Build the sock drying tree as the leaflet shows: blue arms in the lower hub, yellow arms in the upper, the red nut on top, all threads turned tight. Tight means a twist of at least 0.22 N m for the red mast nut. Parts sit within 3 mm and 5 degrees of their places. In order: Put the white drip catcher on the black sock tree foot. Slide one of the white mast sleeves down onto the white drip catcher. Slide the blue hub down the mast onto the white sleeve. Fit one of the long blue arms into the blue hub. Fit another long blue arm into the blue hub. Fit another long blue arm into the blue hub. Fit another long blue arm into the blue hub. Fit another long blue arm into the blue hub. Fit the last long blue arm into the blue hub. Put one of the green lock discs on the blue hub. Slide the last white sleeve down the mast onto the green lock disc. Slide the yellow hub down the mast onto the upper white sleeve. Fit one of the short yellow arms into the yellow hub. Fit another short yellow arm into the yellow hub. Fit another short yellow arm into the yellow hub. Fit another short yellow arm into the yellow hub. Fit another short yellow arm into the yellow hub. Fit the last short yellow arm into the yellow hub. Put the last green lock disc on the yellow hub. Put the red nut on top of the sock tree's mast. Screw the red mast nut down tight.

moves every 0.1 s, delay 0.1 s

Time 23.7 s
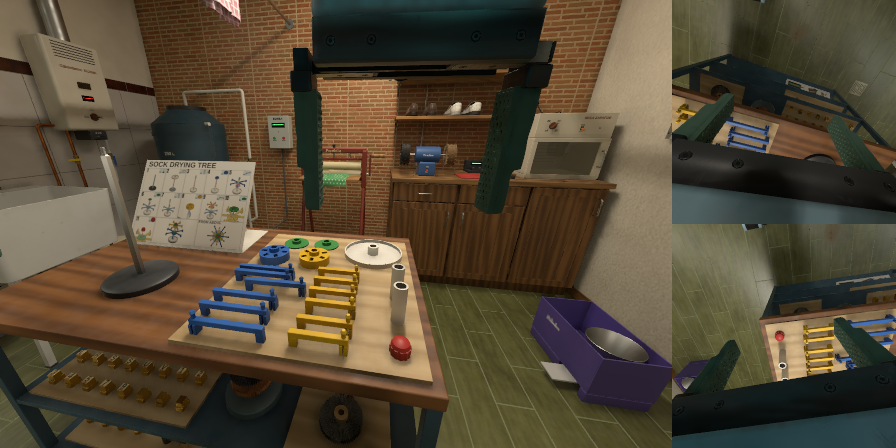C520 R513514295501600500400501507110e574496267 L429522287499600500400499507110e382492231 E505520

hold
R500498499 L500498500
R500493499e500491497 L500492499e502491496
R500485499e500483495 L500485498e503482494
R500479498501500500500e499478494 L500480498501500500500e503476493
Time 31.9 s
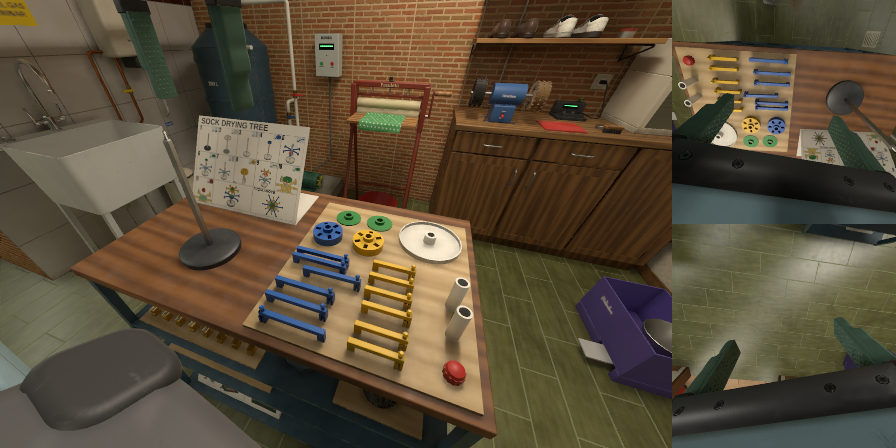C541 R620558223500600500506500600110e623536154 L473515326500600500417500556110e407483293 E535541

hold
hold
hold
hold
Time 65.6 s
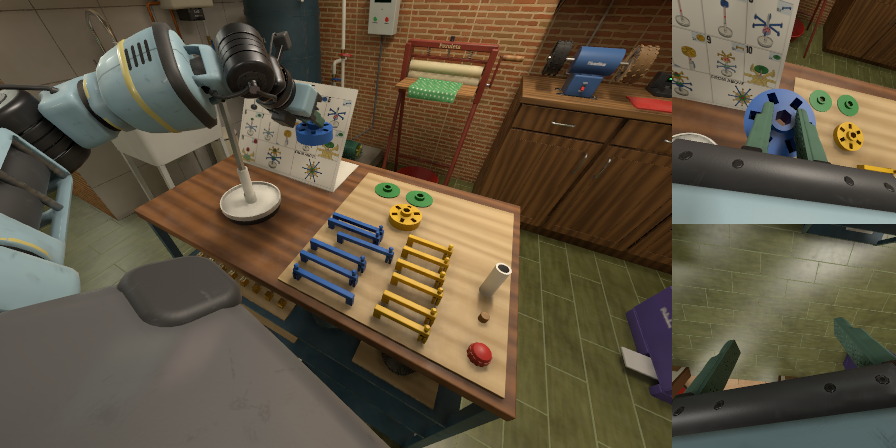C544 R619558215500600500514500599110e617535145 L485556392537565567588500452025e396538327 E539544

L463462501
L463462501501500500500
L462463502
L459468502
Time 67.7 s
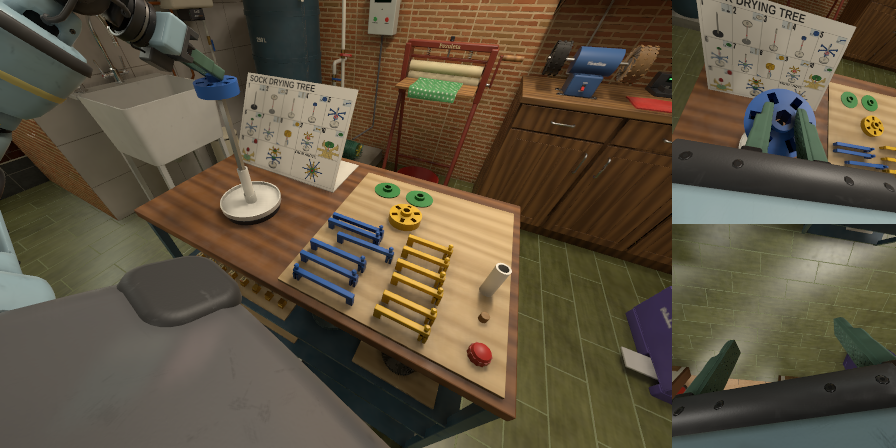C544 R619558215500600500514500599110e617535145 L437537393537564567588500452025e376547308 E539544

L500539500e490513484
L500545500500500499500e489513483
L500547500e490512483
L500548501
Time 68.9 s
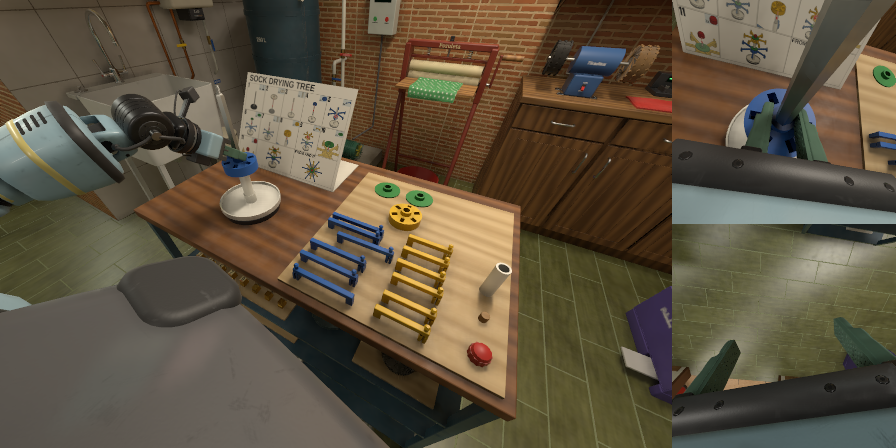C544 R619557215500600500514500599110e617535145 L437579393538564567587499451025e369554296 E539544

hold
L500501501501500500520
hold
hold
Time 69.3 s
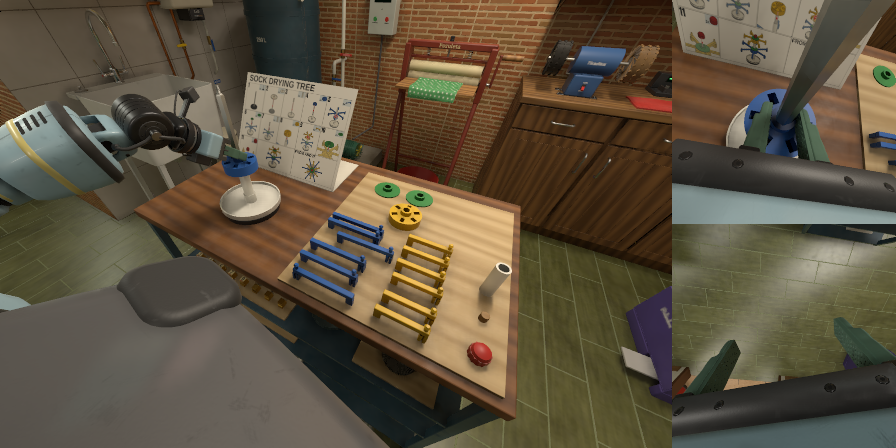C544 R619557215500600500514500599110e617535145 L437580393537564567587500451042e369554296 E539544

L500500500
L499498498
L494494489
L489490479499501502484
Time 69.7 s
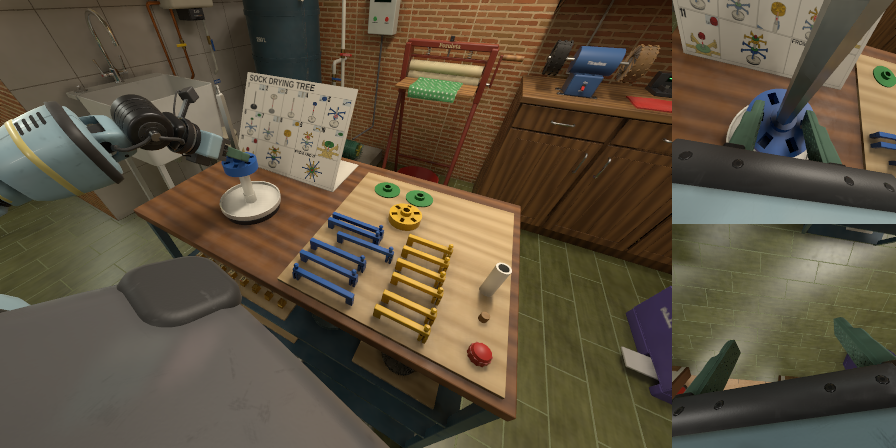C544 R619557215500600500514500599110e617535145 L437579392537564567587500451045e369554296 E539544

L489487468499507509500
L494489460498513517500
L513499461497517522500e501496503
L533510465496519523500e508492520
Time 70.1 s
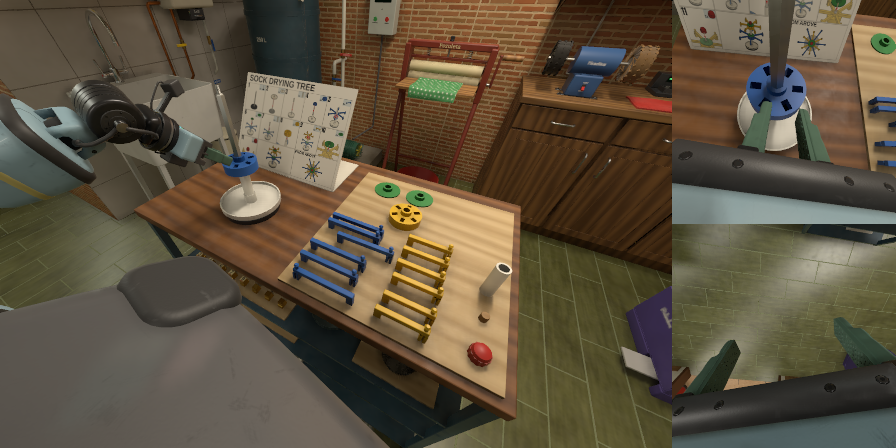C544 R619557215500600500514500599110e617535145 L434574378534571561580513441029e366554289 E539544

L544516469495520522500e514489532
L545518470495521520500e519487537
L545519470494521519500
L545517469494522518500
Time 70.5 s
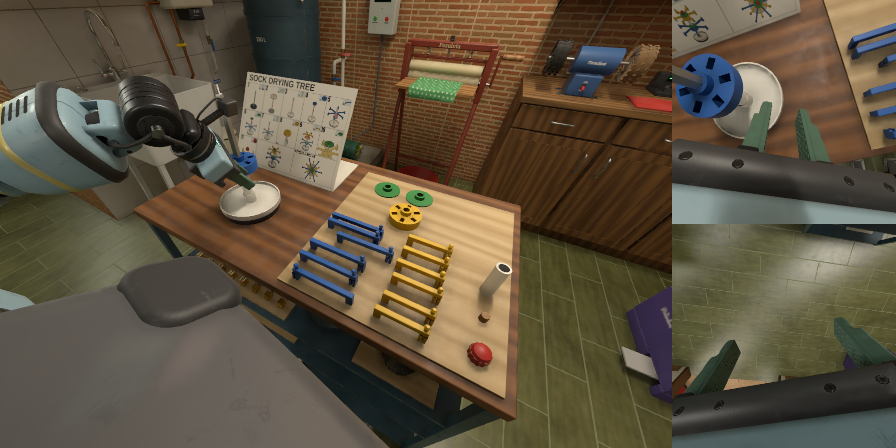C544 R619557215500600500514500599110e617534145 L452581365526585547552529419029e371550300 E539544

L545517469493523517500
L545517469492523516500
L545516469492523514500
L545516469492523513500e548491538
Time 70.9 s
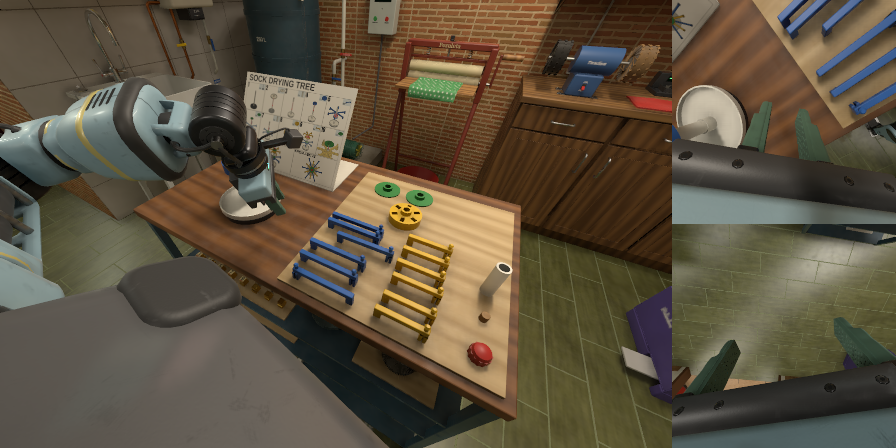C544 R619557215500600500514500599110e617534145 L474589350515595528509526404029e390544323 E539544

L543517469492523512500e551489534
L543517468491523511500
L540518468490524510500
L537517468490524508500
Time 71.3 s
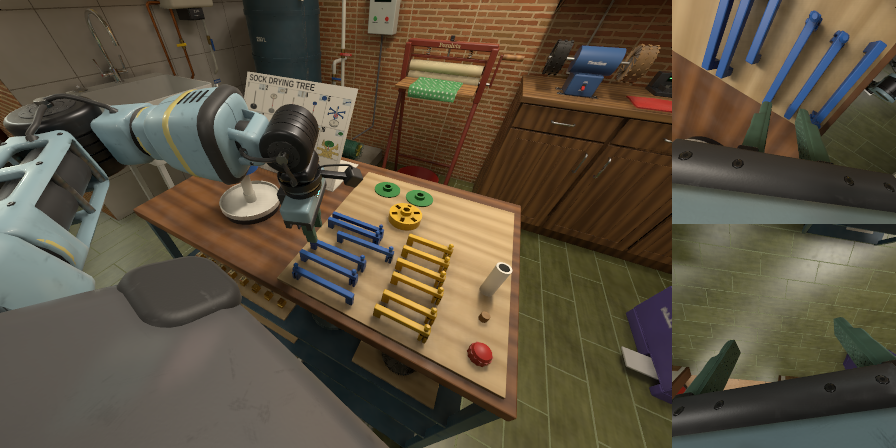C544 R619557215500600500514500599110e617534145 L493596337505599510471512405029e413541336 E539544

L528514475491519506500
L518510482494513504500
L508505491497506501500
L502502497499502500500
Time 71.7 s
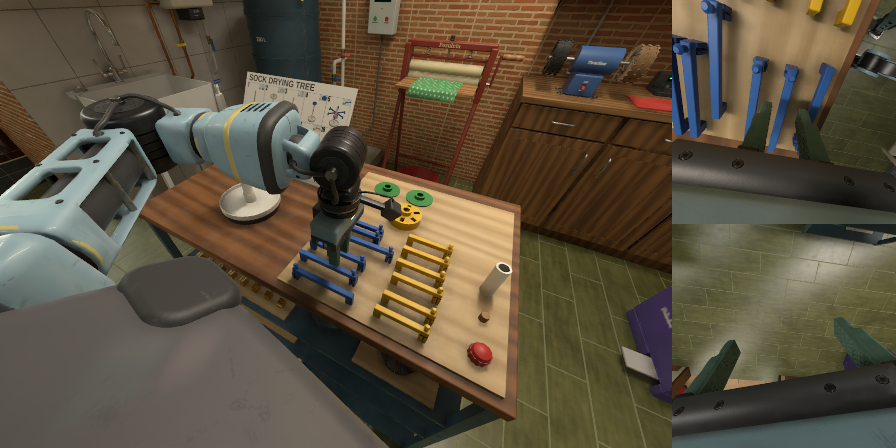C544 R619557215500600500514500599110e617534145 L501601329500600501452500412029e425543340 E539544

hold
hold
L501512501
L501524501
L501527501
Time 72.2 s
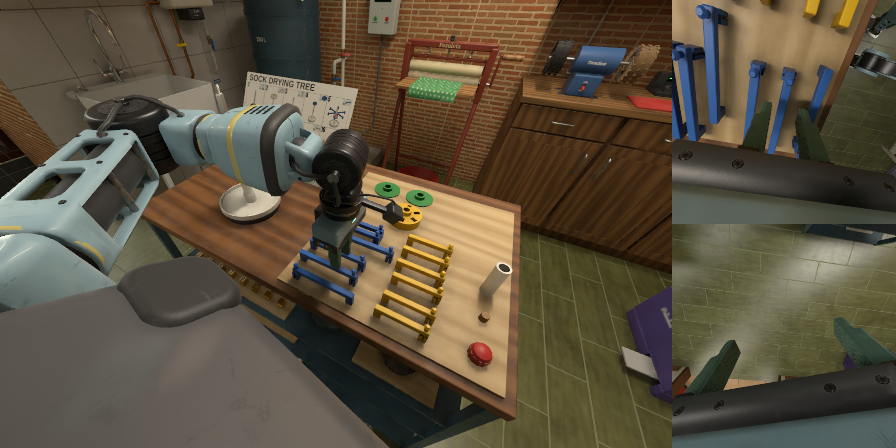C544 R619557215500600500514500599110e617534145 L502603329500600500451500413029e426544340 E539544

L501523500e500506501
L500514500
hold
hold
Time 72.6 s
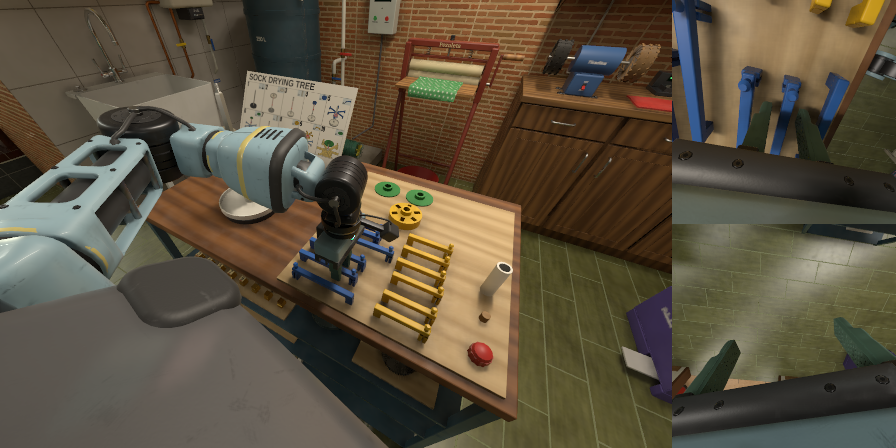C544 R619557215500600500514500599110e617534145 L502612328500600500451500413029e427546340 E539544

L500500500499499500471
hold
L500500500500500500500
hold
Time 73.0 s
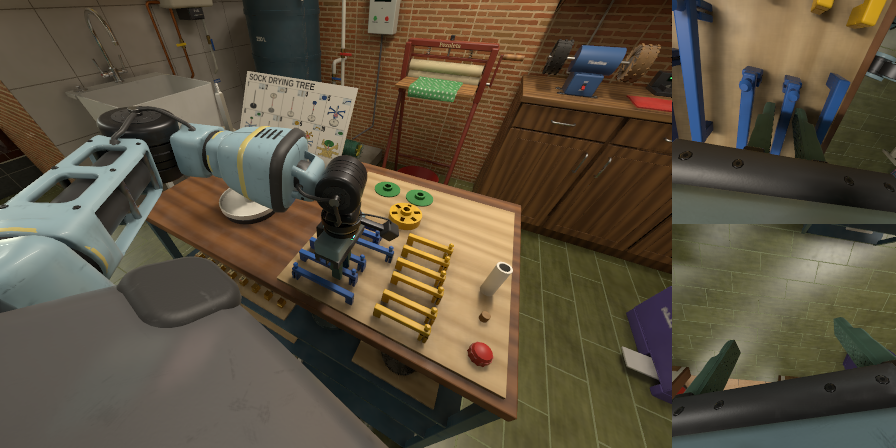C544 R619556215500600500514500599110e617534145 L502612329500600499452499412015e427547340 E539544

hold
hold
R500498500e501500500 L500497500e499502499
R500492500 L501491500e498504498
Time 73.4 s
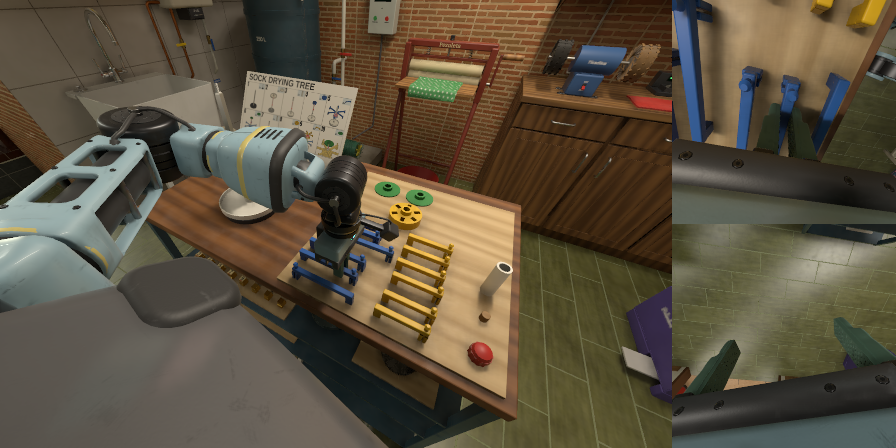C544 R619557215500600500514500599110e618535146 L502612329500600500452500412011e427548340 E539544

R500485500e501492502 L501484501501500499500e497501497
R499478500501500499500e501488503 L500478501e497498497
R499475499e500484503 L500474500e498494496
R500472499e499479501 L501473500e499489495
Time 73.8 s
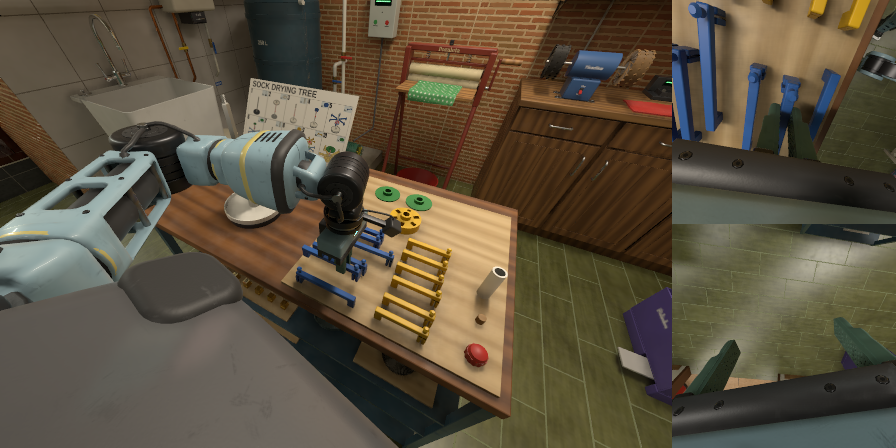C544 R620555217501600501514499599110e619537149 L504610331501600501452501412011e427554341 E539544

R500475500e499477500 L501475500e499485495
R500478500e498477499 L500478500501500500500e499483494
R500478500501500500500e497478498 L500478500e498483494
R499477500e497478499 L500477500e499483493
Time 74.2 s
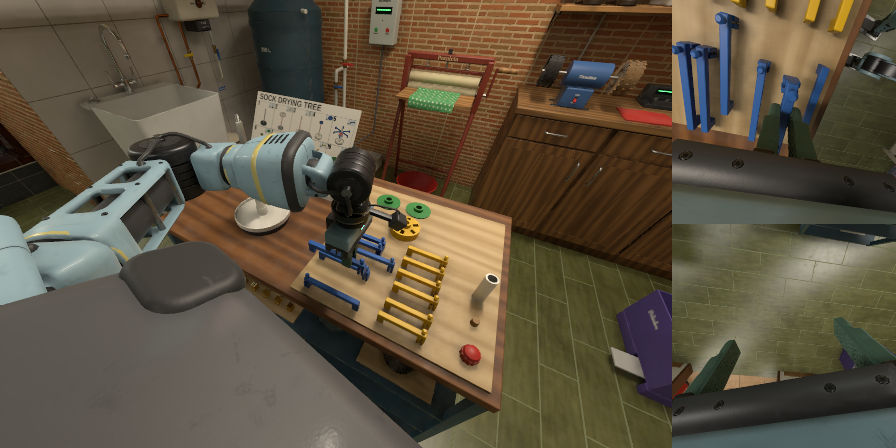C544 R624556221501600502514498599110e622539153 L508611336501600502452502412011e430559343 E539544

R499479500e497478500 L500479500e499483492
R500480500e496478500 L500480500e498482491
R501484500499500500500e496478499 L500484499e499484490
R501491501e495480498 L500491499499500500500e499488489
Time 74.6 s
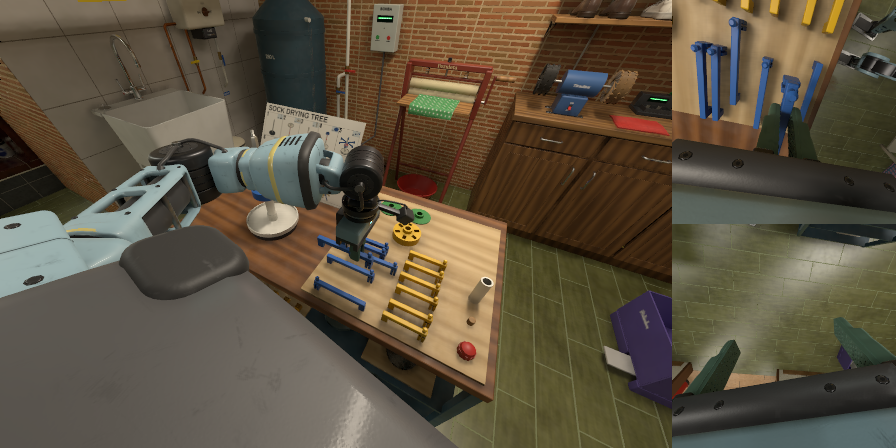C544 R628558227501600502514498599110e625542158 L512614341501600502452502412011e435563346 E539544

R501499502499500501500 L499501499498500501500e500499492
R501503501499500501500 L499504499e500505497
hold
R500497500
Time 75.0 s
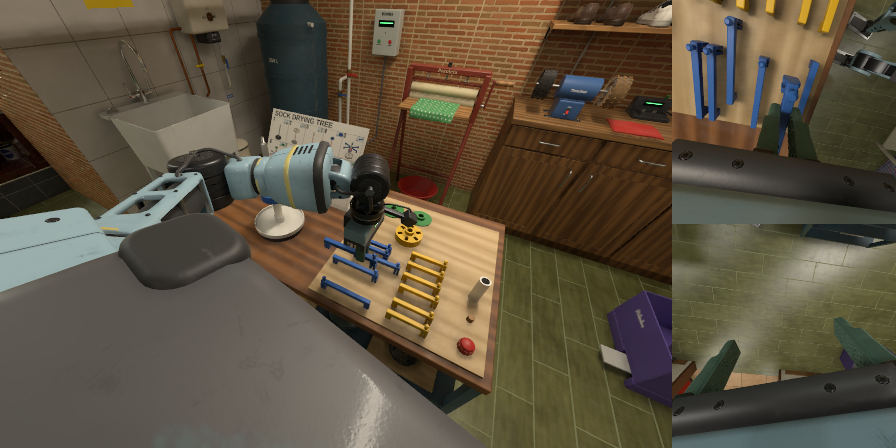C544 R631564231499600500514501599110e627542162 L515619344500600499452499412011e438567346 E539544

hold
hold
B506504501
B518511504
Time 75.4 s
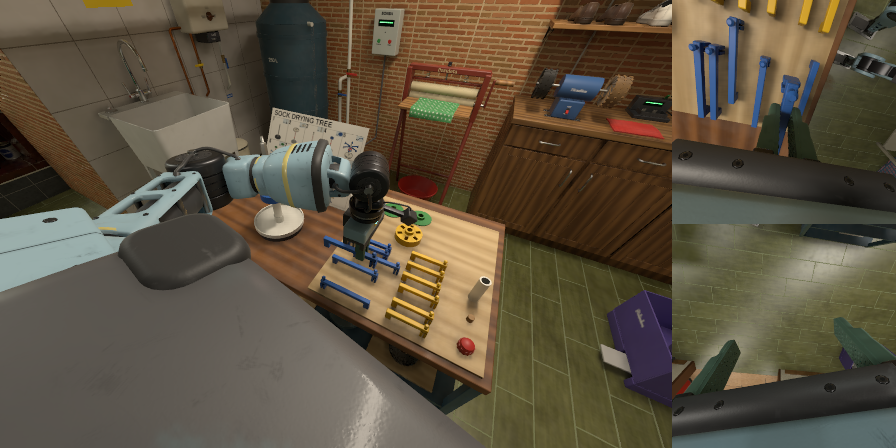C543 R631563231500600500514500599110e627542163 L515618345500600500452500412011e438567347 E539544

B531519506
B537522507
B534521506
B523514504
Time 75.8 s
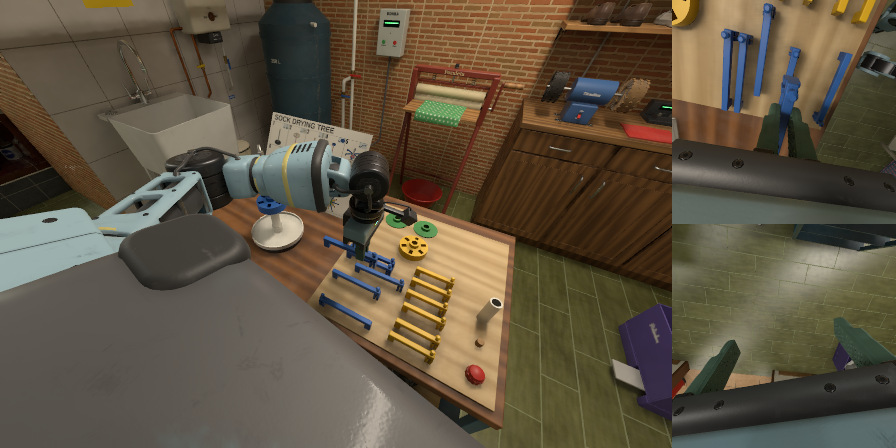C544 R631563231500600500513500599110e627542160 L514619344500600499452499412011e437566345 E539544

hold
hold
hold
hold
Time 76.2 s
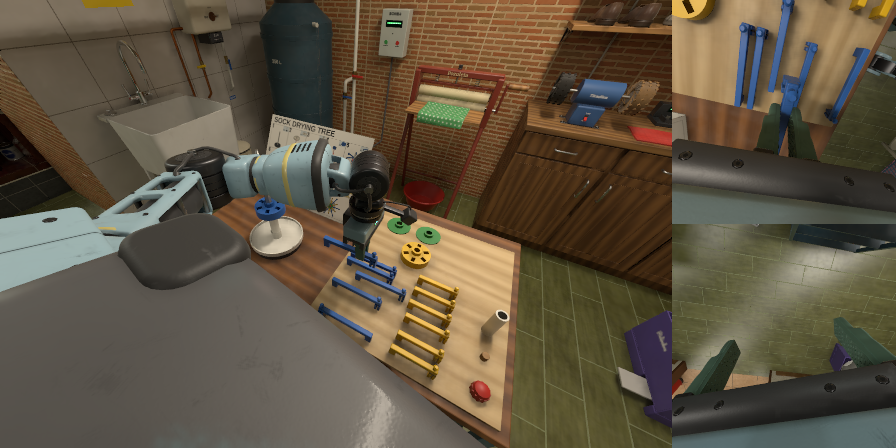C543 R631563231500600500514500599110e627542163 L515618345500600500452500412011e438567347 E539544

hold
hold
hold
hold
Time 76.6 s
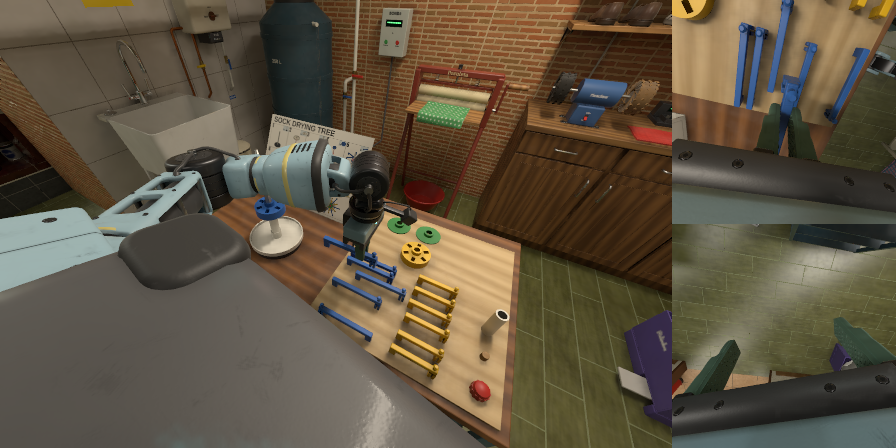C544 R631563231500600500514500599110e627542162 L515618344500600500452500412011e438567346 E539544

hold
hold
hold
Le500488502
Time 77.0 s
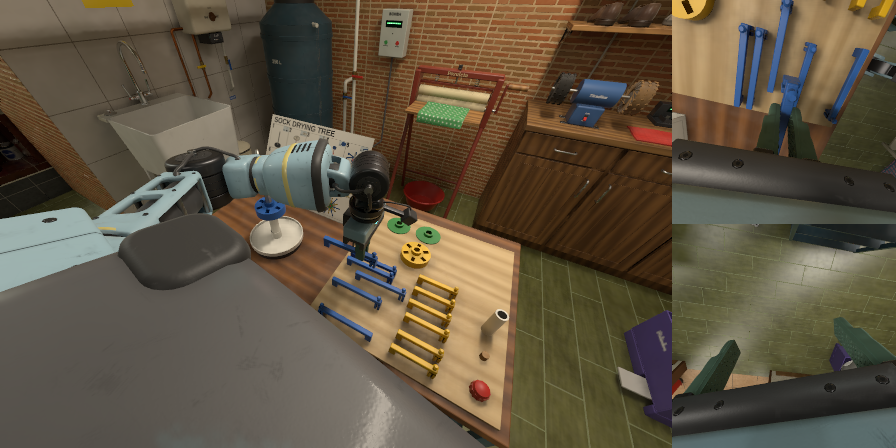C544 R631563231500600500514500599110e627542162 L515618344500600500452500412011e438567346 E539544

Le500478504
Le500475504
Le501476503
Le502476502
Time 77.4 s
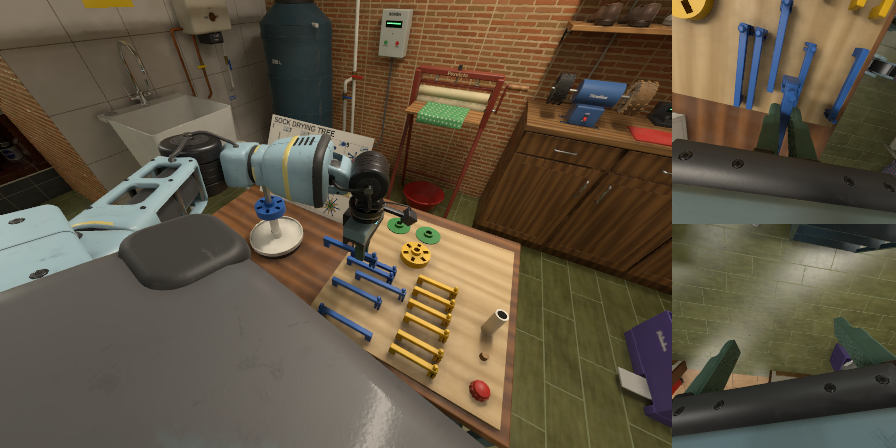C544 R631563231500600500514500599110e627542162 L514618344500600500452500412011e438557348 E539544

Le503476501
Le504476501
Le504476500
Le505477500
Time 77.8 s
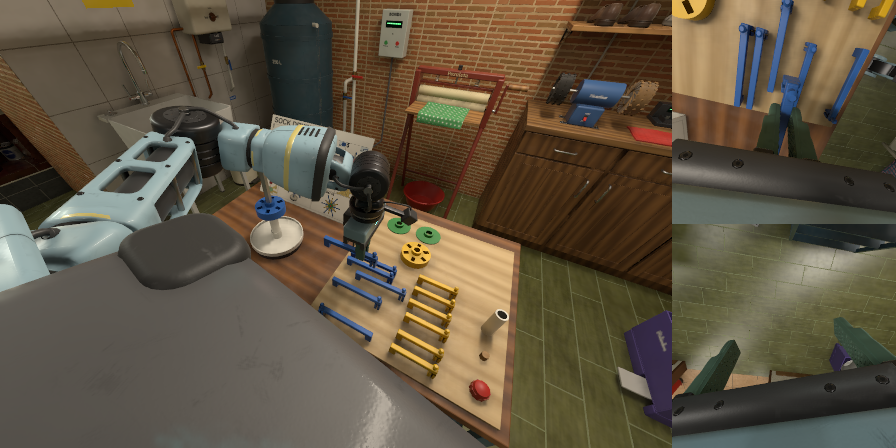C544 R631563231500600500514500599110e627542162 L515618345500600500452500412011e439549348 E539544

Le506475499
Le507475498
Le508474497
Le509475496
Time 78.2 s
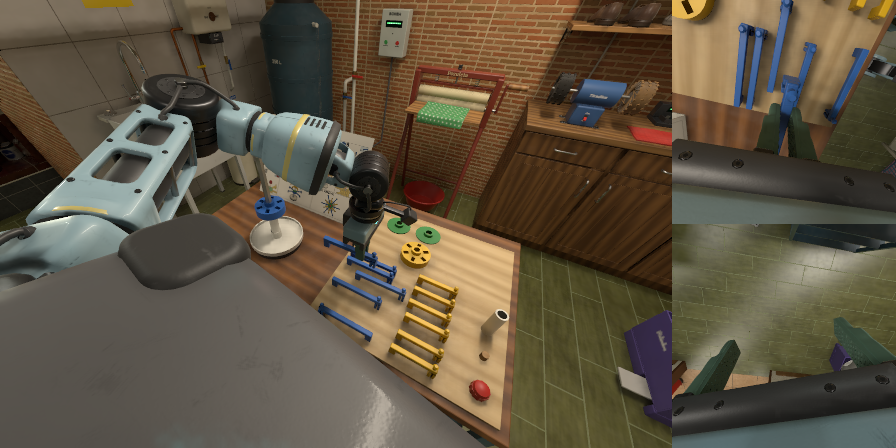C544 R631562231500600500514500599110e627542162 L515618344500600500452500412011e441539348 E539544

Le510476496
Le510476495
hold
L501498501
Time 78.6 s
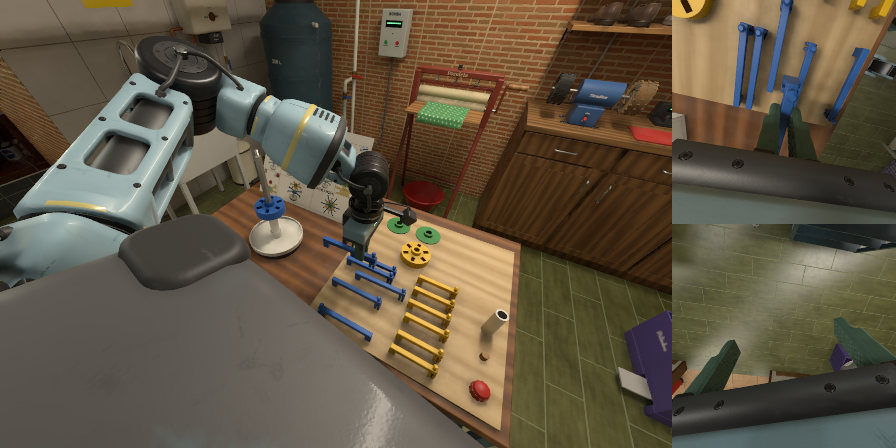C544 R631562231500600500514500599110e627542162 L514618344500600499452500412011e445528346 E539544

Le502497499
hold
hold
L494498511500493500500e488509502
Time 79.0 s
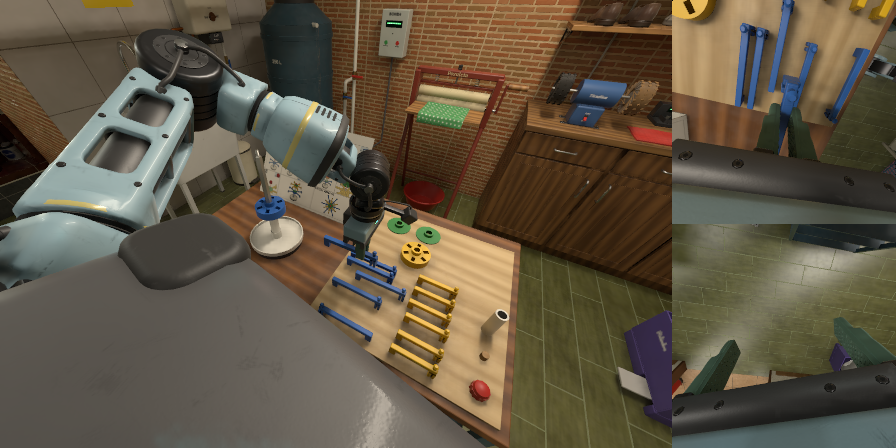C544 R631563231500600500514500599110e627542162 L515618345500600499452500412011e446526346 E539544

L487495524500486500500e476517503
L479493537500480500500e470519502
L476492545500477500500e471520501
L474491548500477500500
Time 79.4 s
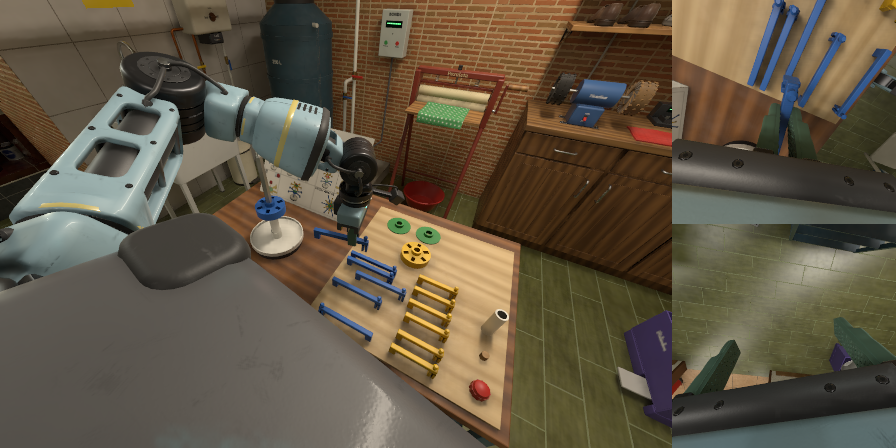C544 R631563231500600500514500599110e627542162 L507615359500600499477500403011e435534346 E539544

L473490549500479500500
L473489549501480500500
L472490547501481501500
L472490547500479500500
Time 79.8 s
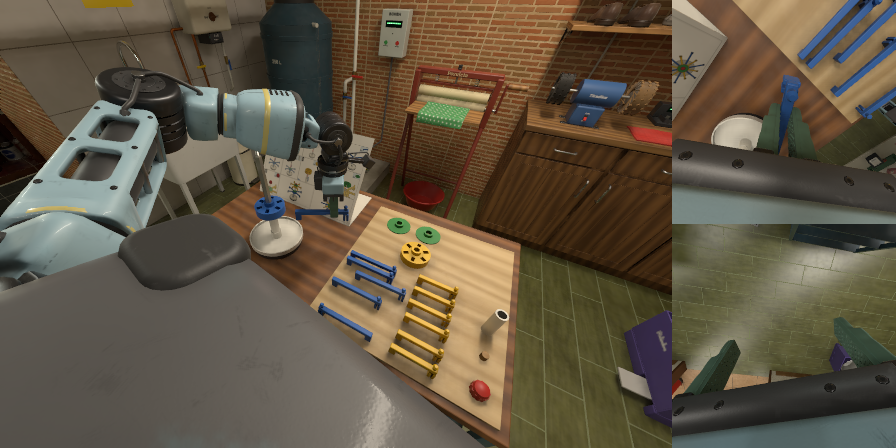C544 R631562231500600500514500599110e627542162 L496611377500600500504500400011e429536345 E539544

L471490547500478500500e498499499
L469491547501476500500e501498500
L469490546501475500500
L466492544500472501500
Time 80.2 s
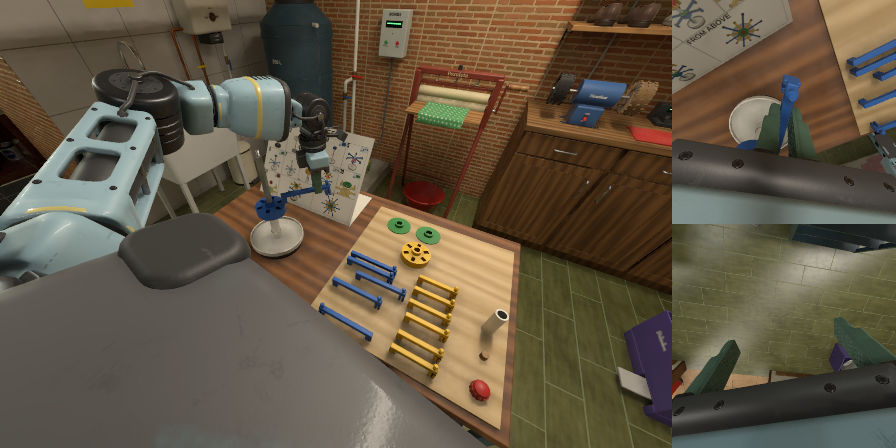C544 R631563231500600500514500599110e627542162 L481607400501600500542499409011e428537345 E539544

L465491543500470501500
L464492539500467500500
L463492534501465500500
L464494526501463500500
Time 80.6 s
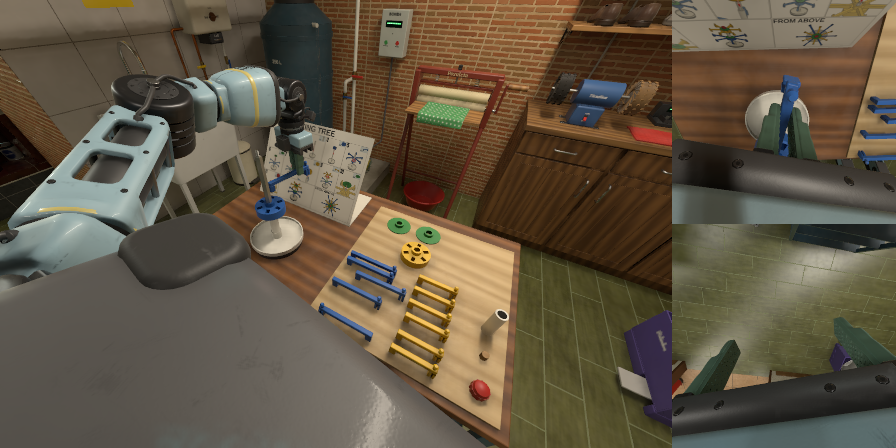C544 R631563231500600500514500599110e627542162 L467604414501600499576499435011e431538346 E539544

L466496518500464500500
L469502509500465501500
L475507503500469501500
L484514500500478500500
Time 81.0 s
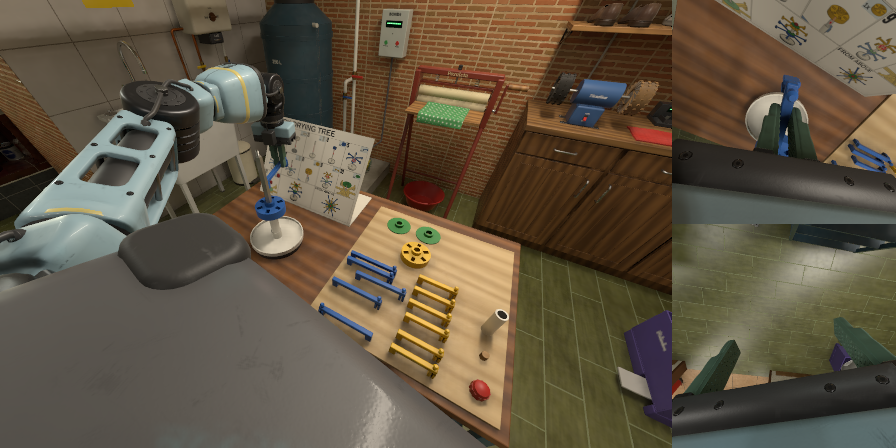C544 R631563231500600500514500599110e627542162 L453604421500600500599500483011e432541347 E539544

L494518500500487500500
L499513500500494500500
hold
hold
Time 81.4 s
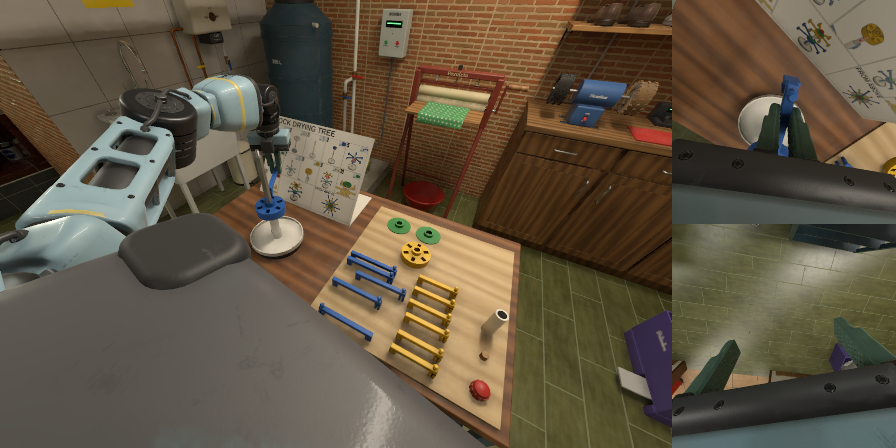C544 R631563231500600500514500599110e627542162 L450609420500600500600500500011e430543347 E539544

L500500499500500500500
hold
L500500500
hold
L500502500
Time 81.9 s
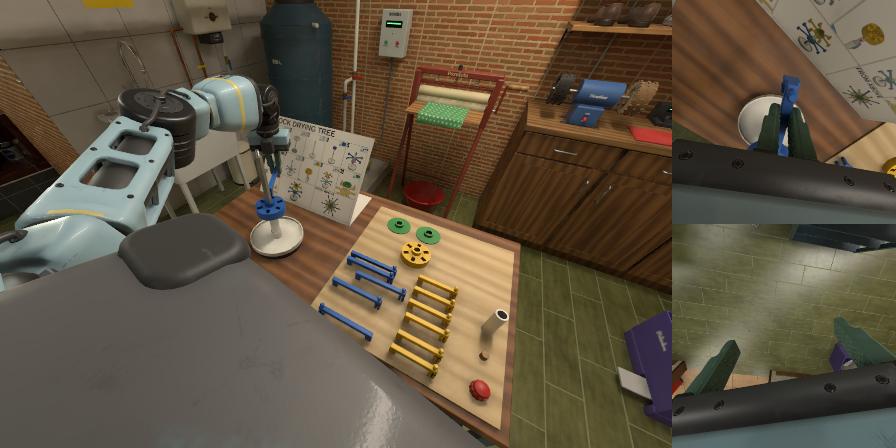C544 R631563231500600500514500599110e627542162 L450609420500600500600500500011e430543347 E539544

L501504499
L501506499500501500500
L500506500
L500506500
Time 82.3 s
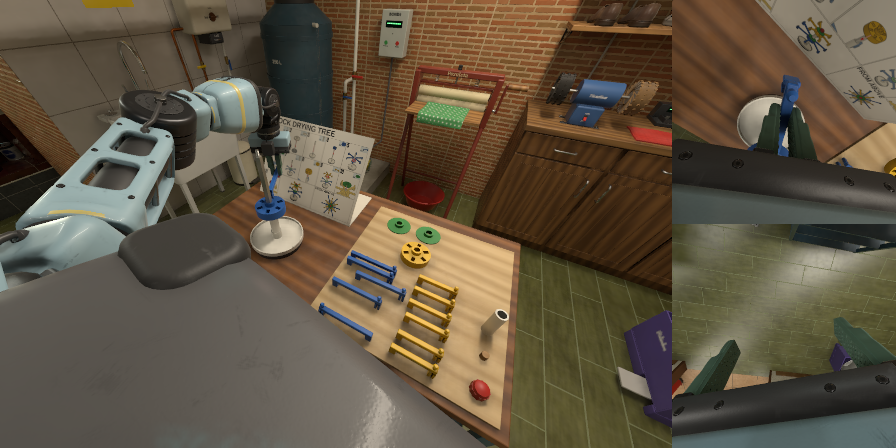C544 R631563231500600500514500599110e627542162 L450611420500600500600500500011e430544347 E539544

L500505500
L500505500
L500506500
L500506500
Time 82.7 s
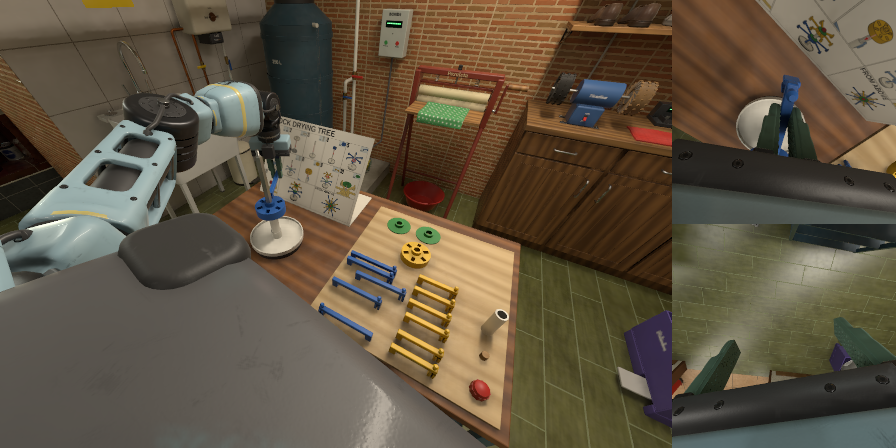C544 R631563231500600500514500599110e627542162 L450614420500600500600500500011e430545347 E539544

L500506500
L500506500
L500506500
hold
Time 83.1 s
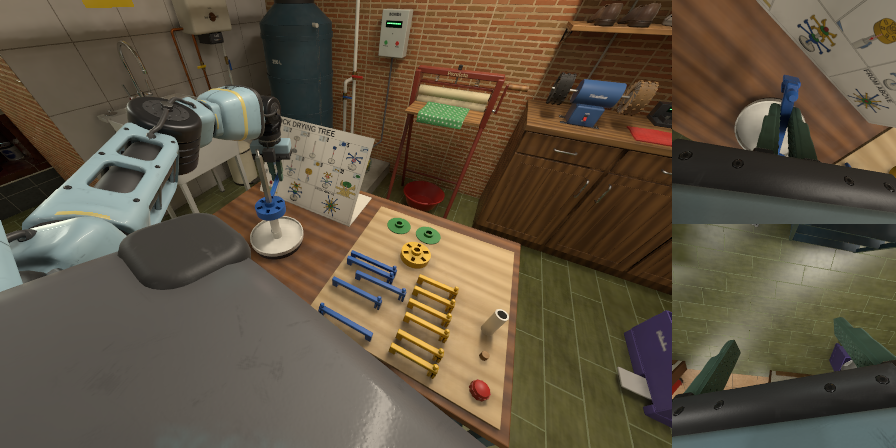C544 R631563231500600500514500599110e627542162 L450616420500600500600500499011e430546347 E539544

hold
hold
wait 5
L500500500500500500517
hold
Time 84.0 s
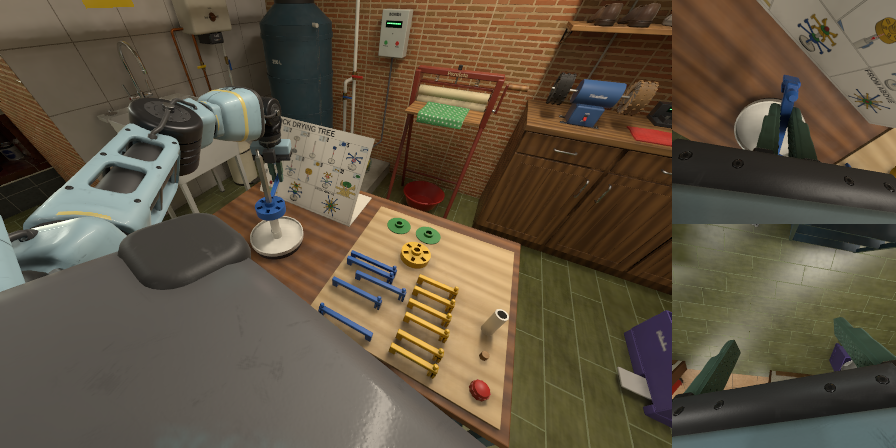C544 R631563231500600500514500599110e627542162 L450616420500600500600500500012e431547347 E539544

hold
hold
L500494500
L500483500
